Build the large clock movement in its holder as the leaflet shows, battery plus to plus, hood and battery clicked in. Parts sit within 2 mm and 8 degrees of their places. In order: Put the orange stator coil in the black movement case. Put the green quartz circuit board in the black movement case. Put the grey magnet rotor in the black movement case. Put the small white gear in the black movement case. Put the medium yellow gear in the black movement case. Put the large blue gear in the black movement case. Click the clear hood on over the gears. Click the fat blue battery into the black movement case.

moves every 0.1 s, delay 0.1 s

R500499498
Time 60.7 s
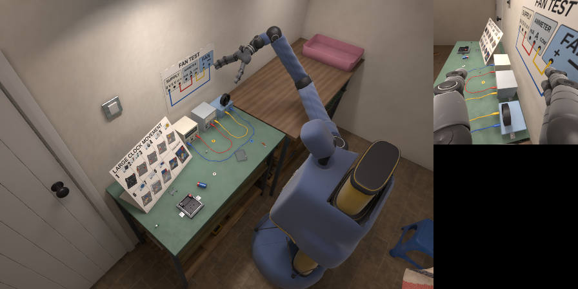C550 R514724581428543445438495578153t500408677i515590678m485590678e647768616

R500497498
R500495499e502498500
R500492499e502494500
R500488498e501492501
R500485498e501488500
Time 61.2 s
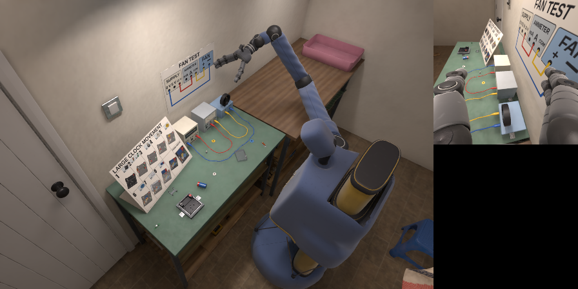C550 R514721581428542445438495578153t500408677i515590678m485590678e647766616

R500483498e501486500
R501481499e502484500
R500476498e501480500
R500474498e500479500
R500475498e500479500
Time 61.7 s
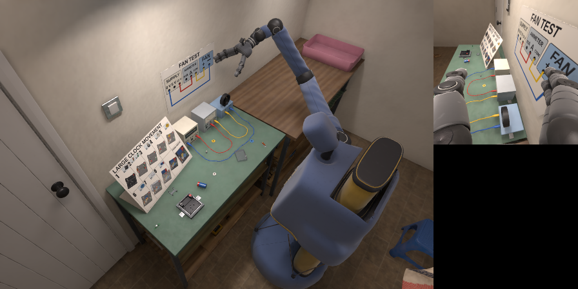C550 R514710581428542445438495578153t500408677i515590678m485590678e646755616

R500476498e501480500
R500480498e501483500
R500482498e501484500
R500481498e501484501
R500478498e502481501
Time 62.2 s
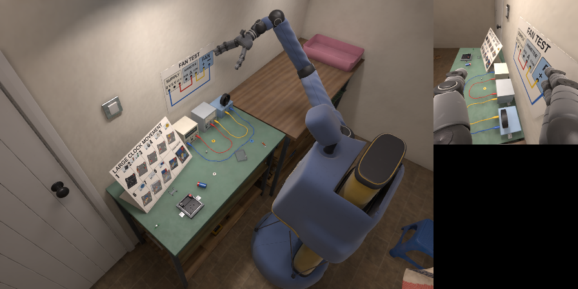C550 R514699581428543445438495578153t500408677i515590678m485590678e646744616

R500476498e502479500
R500479498e501482500
R500481499e501484501
R500479499e502482501
R501477498e502480500
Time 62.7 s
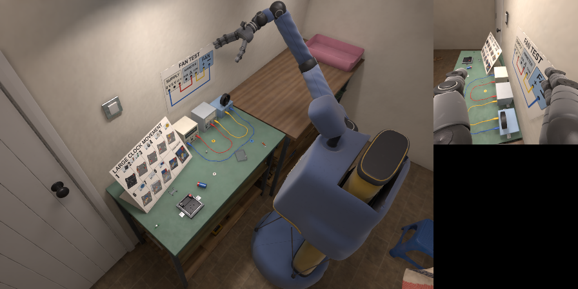C550 R514689582428542445438495578153t500408677i515590678m485590678e646735616

R501479497e502483500
R500484498e501486500
R499483499e501485501
R500479498e501481500
R500477497e502481500
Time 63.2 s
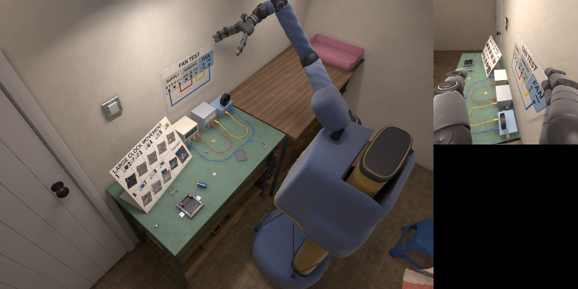C550 R514679582428543445438495578153t500408677i515590678m485590678e646725616

R500480497e501484500
R500482498e501485501
R500480499e501482501
R500478498e502481501
R500477498e502480501
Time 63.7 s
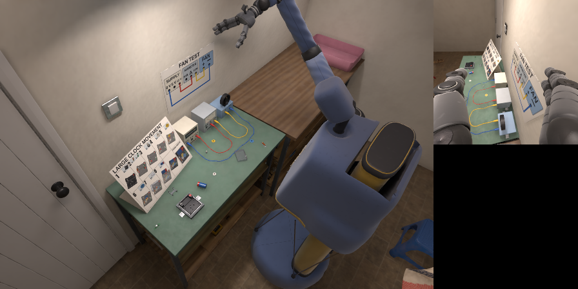C550 R514668581428542445438495578153t500408677i515590678m485590678e646712616

R501476498e502479500
R501477498e502481500
R500481498e501484500
R499481498e501484501
R500479498e501482501
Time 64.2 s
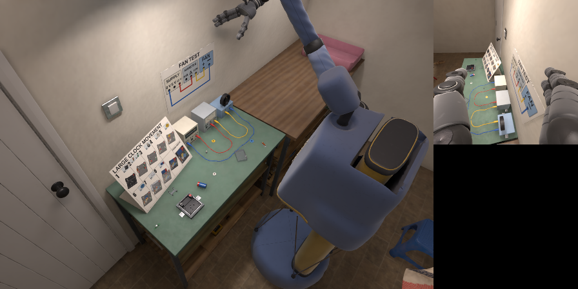C550 R514658581428543445438495578153t500408677i515590678m485590678e646703616

R500477497e502480501
R500476497e502479500
R500479498e502482501
R500480499e501482501
R500478498e501481501
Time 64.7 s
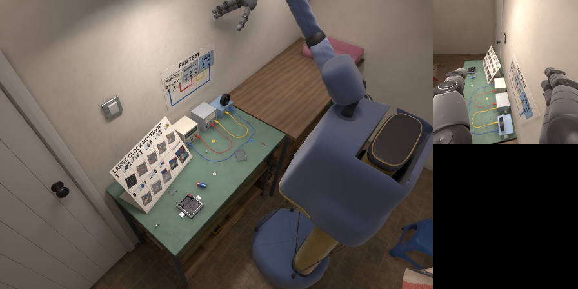C550 R514645581428543445438495578153t500408677i515590678m485590678e646690616

R501476497e502479500
R501478497e502481500
R500480498e501482500
R499478498e501481500
R500480498e502483500
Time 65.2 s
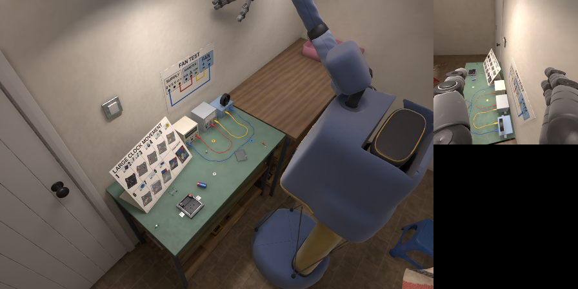C550 R514635581428543445438495578153t500408677i515590678m485590678e646681616

R500483498e502486501
R500483498e503486501
R500483498e504485501
R501486498e504487501
R501489497e502491500
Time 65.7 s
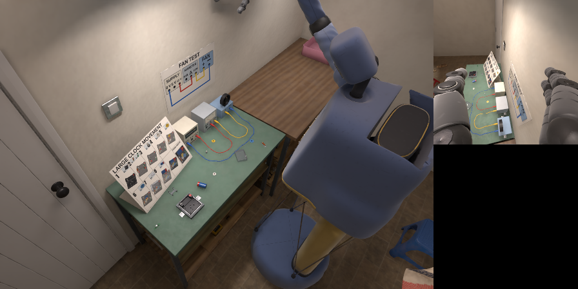C550 R514626582428542445438495578153t500408677i515590678m485590678e647670616

R500492497e501496500
Re501499500
hold
hold
hold
B499503500
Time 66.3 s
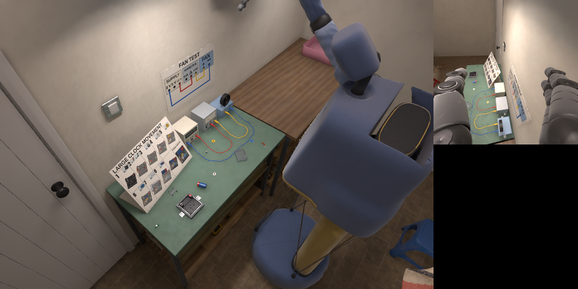C550 R514624581428542445438495578153t500408677i515590678m485590678e647669616

B498510500
B497519500
B495528500
B493537499
B491545499
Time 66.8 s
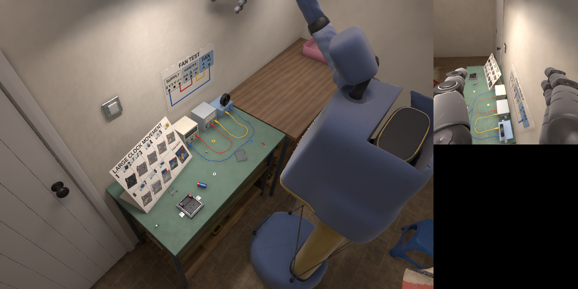C550 R507624571428542445438495578153t500408677i515590678m485590678e640668605

B490551500
B489557500
B489562499
B488565499
B487567500
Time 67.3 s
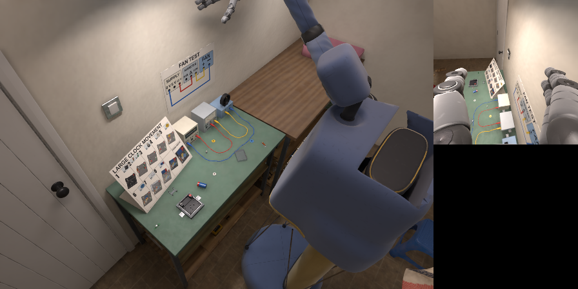C550 R493624547428542446438495579153t500408677i515590678m485590678e628669584

R501498498 B487568500
B488568499
B488566499
B488562500
B489558500
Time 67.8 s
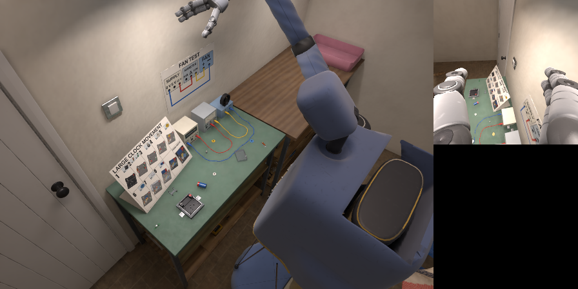C550 R472624513428543446438495579153t500408677i515590678m485590678e605669547

B490552500
B491546500
B493538500
B494530499
B496521499
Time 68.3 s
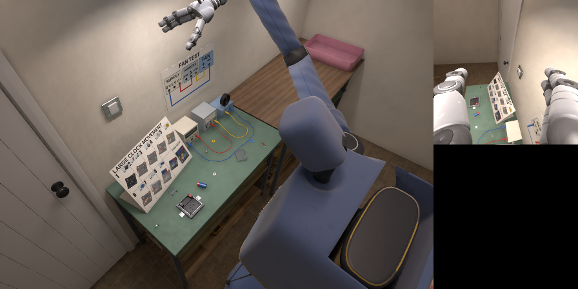C550 R460624493427543446439495579153t500408677i515590678m485590678e594669527

B498511500
hold
hold
hold
hold
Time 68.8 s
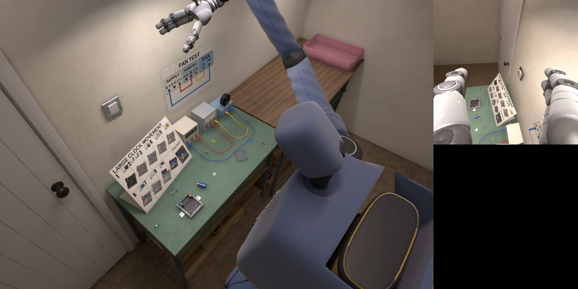C550 R459624492427542446439495579153t500408677i515590678m485590678e592669524

hold
hold
hold
hold
hold
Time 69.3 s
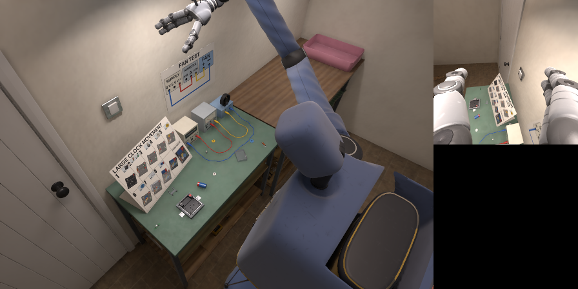C550 R458624491427542446439495579153t500408677i515590678m485590678e592669524

hold
hold
hold
hold
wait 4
R501500497t500507500i500493500m500493500e506499500
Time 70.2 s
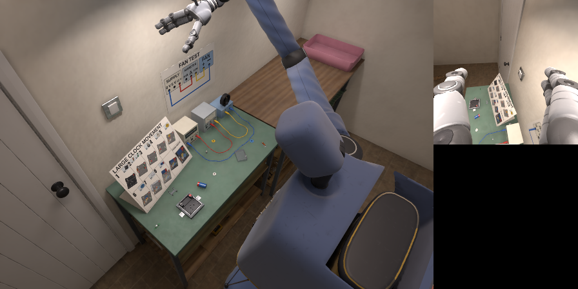C550 R458624491427542446439495579153t500408677i515590678m485590678e592669524

R502501497t500512500i500488500m500488500e512500501
R502501498t500511500i500489500m500489500
Rt500509499i500490499m500490499
Rt500507499i500490499m500490499
Rt500506500i500489500m500489500
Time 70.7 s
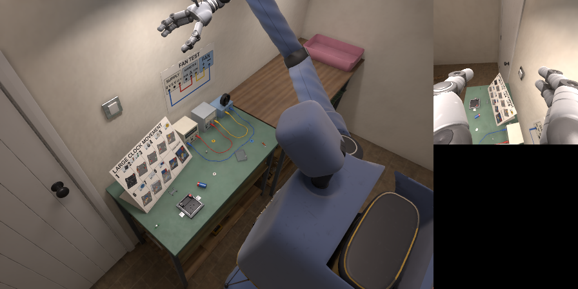C550 R459625491427542446439495579130t500422677i515575678m485575678e594668525

Rt500506500i500488500m500488500
Rt500507500i500487500m500487500
R501497497t500508500i500488500m500488500
R500497495t500508500i500488500m500488500
R500497495t500508500i500488500m500488500
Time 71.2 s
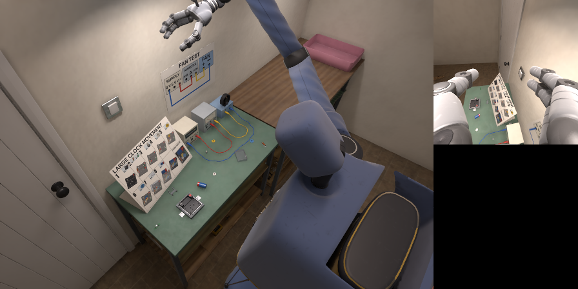C550 R459625491427542446439495579102t500433677i515557678m485557678e594668525

Rt500509500i500488495m500488495
Rt500510500i500488490m500488490
Rt500510500i500487483m500487483
Rt500509500i500489487m500489487
Rt500511493i500490492m500490492
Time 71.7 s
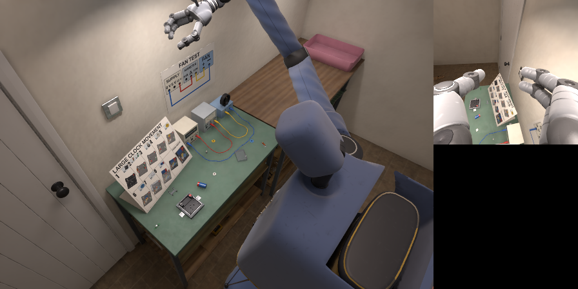C550 R459624490427542446439495579067t500447677i515536665m485536665e594668525

Rt500512488i500490497m500490497
Rt500512484i500489499m500489499
R500500498501500500500t500512488i500495500m500495500
R500501499502500501500t500510493i500495500m500495500
R500502499503499501500t500508498i500497500m500497500
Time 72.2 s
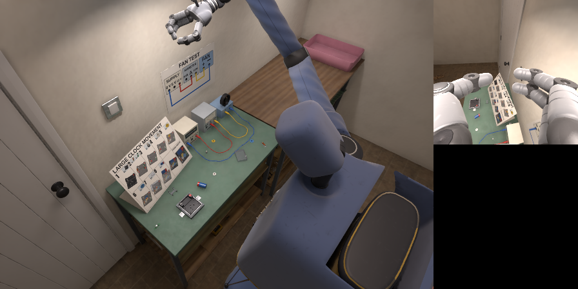C550 R459625490427543446439494579034t500467659i515523660m485523660e594668525

R500503499503499501500t500506500
R500505500504499501500t500505500
R500506501505499502500
R500507501506498502500t500506497i500496498m500496498
R500509501507498502500t500501500i500499500m500499500
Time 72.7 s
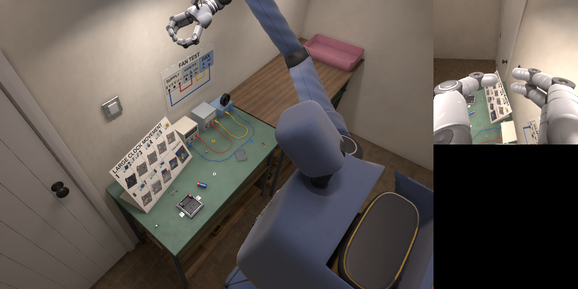C550 R459629492427545448437486576023t500475658i515520660m485520660e596668525

R500510501508498502500t500505498i500496498m500496498
R501511502508497502500t500501501i500502501m500502501
R501512503509497503500
R501514503510497503500
R502515503511496503500
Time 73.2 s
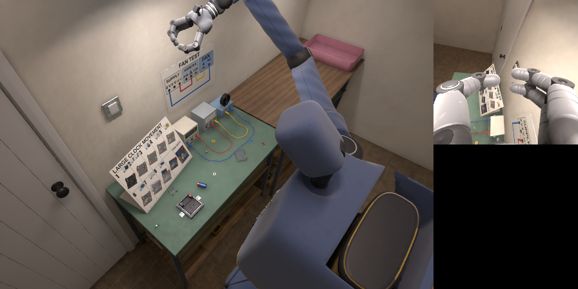C550 R459636494427549452434470569020t500478658i515520660m485520660e599669525

R502516504512495503500
R502517505513495503500
R502519505513495503500e513501500
R503520505513495503500
R504520505514494503500
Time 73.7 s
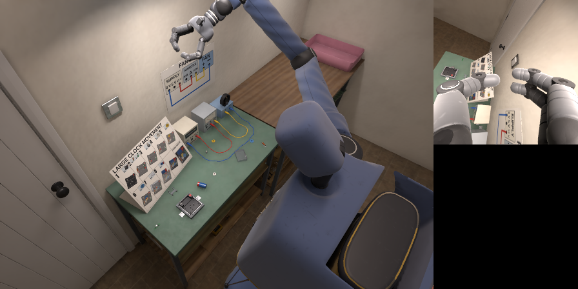C550 R460647498428555457431451553020t500478658i515520660m485520660e604670525

R504521506515493503500
R504523506516492503500
R505524506516492502500
R507524507516492502500e513501499
R508525508516491502500e516500499
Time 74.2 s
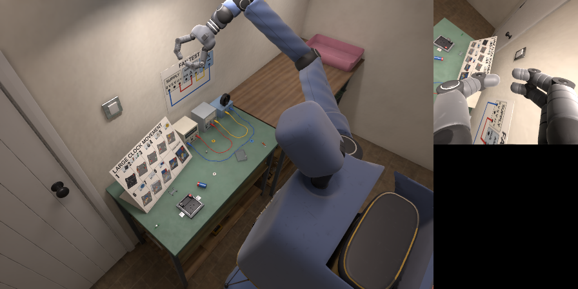C550 R463660503431563464428435526020t500478658i515520660m485520660e609671525

R508526507517490502500e516500499
R508527507518489502500
R510528508518488502500
R511528508517488501500
R512529507517488501500
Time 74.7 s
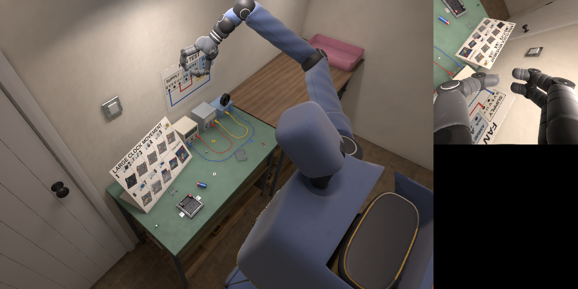C550 R468676508435570471430430488020t500478658i515520660m485520660e616672524

R513530507518487500500e515501498
R514531507518486500500e515500497
R514530507518485500500e516502498
R516531507518484499500e514502498
R517531507517484499500e514503497
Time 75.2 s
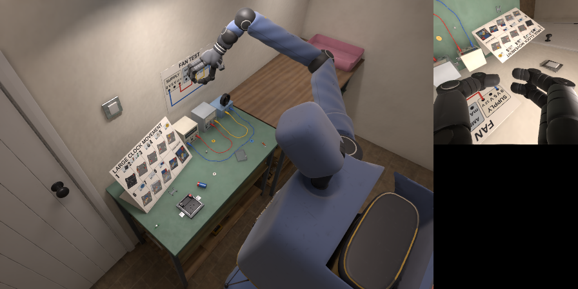C550 R476694513441578479440440447020t500478658i515521660m485520660e624672523

R517531506517484499500e516503497
R519532506517483498500e515503497
R520531506516482498500e515504497
R521531505516481498500e517505497
R521531504516481497500e515503497
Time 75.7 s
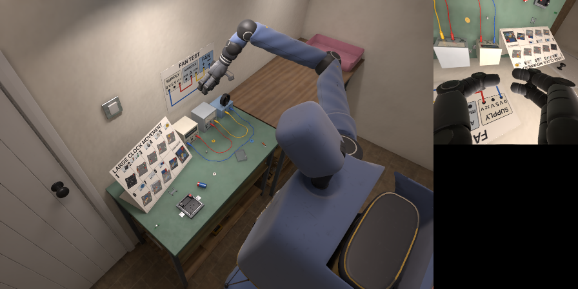C550 R485711518447584485460460418020t500478658i515521660m485521660e631674522

R522531504515481497500e514504496
R523530503514480497500e516504496
R524530503514480497500e518501495
R525530502514480496500e515502495
R524528501513479496500e514503496
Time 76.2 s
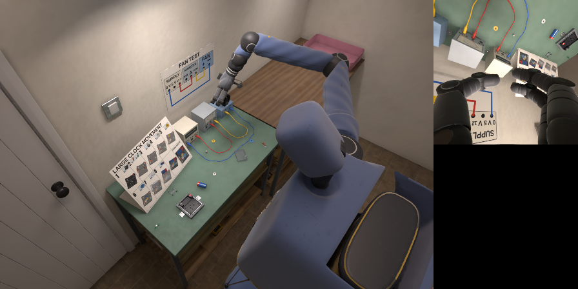C550 R499730521457590491497489401020t500478658i515521660m485521660e641675519

R525529501512479496500e515504495
R526528500511479496500e516505495
R526527499511479496500e516504495
R527527498511479495500e515502495
R526526498510479495500e514502496
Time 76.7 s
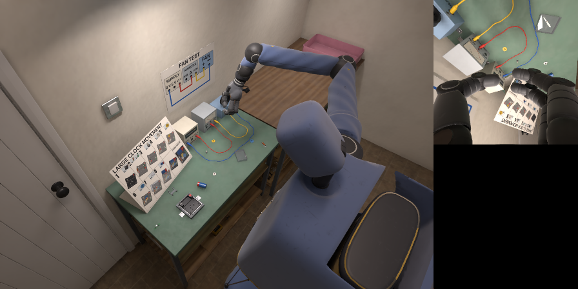C550 R512745522465594495533507406020t500478658i515521660m485521660e648676517

R526525497509479495500e514503495
R527524497508479495500e515501495
R527523495507479495500
R527523495507479496500
R526522495506479496500
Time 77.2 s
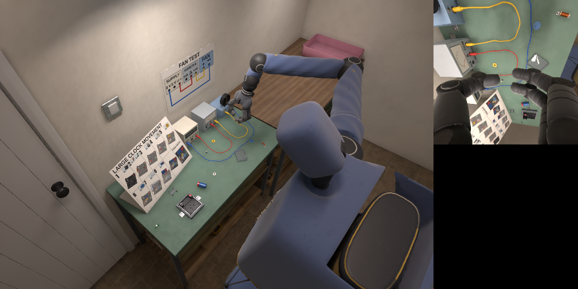C550 R527760521474597498568517429020t500478658i515521660m485521660e655677514

R526521494506480495500e513502494
R525520493505480495500e512500493
R524518493505480496500e513501495
R524517493504481496500e513502494
R524517492504482496500e512502495
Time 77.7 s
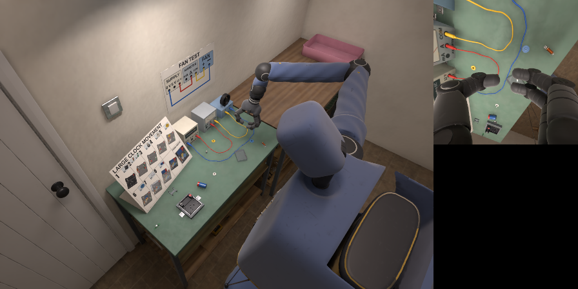C550 R543773518483599500592516465020t500478658i515521660m485521660e664678510

R523516492503482496500e511502495
R522515492503483496500e511502494
R521514492502483496500e510501495
R520513491502484496500
R519512492502485497500
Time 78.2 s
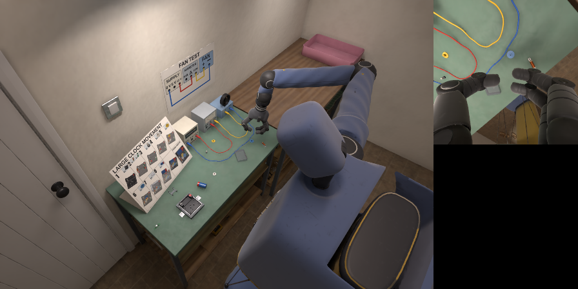C550 R554781515489599500599511495020t500478658i515521660m485521660e668679508

R519511492501485497500
R518510491501486497500
R517510491501487497500
R516509492501488497500
R514507493501489498500
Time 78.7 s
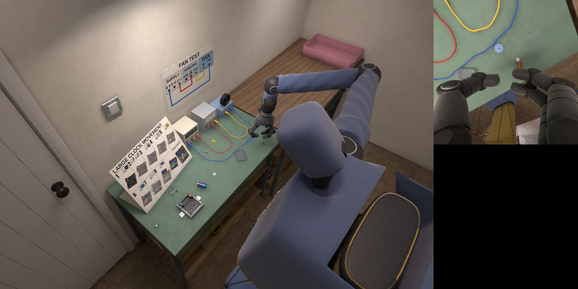C550 R565788511495600500597505524020t500478658i515521660m485521660e674680505

R513506493500489498500
R513506493500490498500
R511506493500491498500
R510505493500492498500
R509504494500493499500e505497498
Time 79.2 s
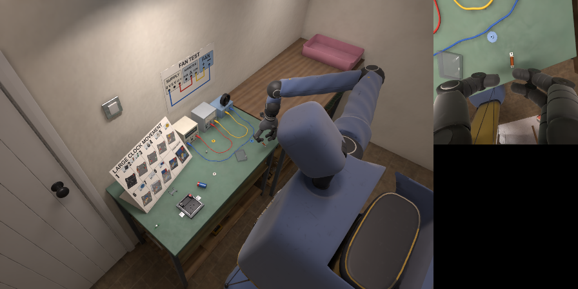C550 R571792508498600500592502540020t500478658i515521660m485521660e676681503

R508503495500494499500
R506501496500495499500
R505502496500496499500
R504501496500496499500
R503500497
